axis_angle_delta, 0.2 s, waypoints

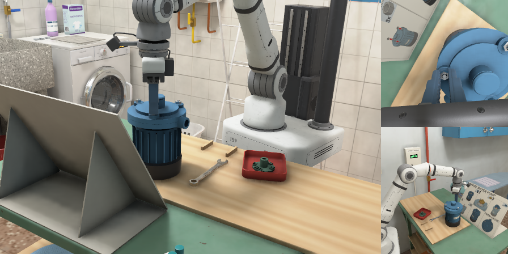R 649 95 199, 0 0 -100, -64 -77 0, 12. Base. Camera 1234 792 493, -67 -66 -35, -71 71 3

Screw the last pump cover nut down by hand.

position: 0.0 0.0 0.0; rotation: 0.00 0.00 -1.00 6.5; gripper: 0.0
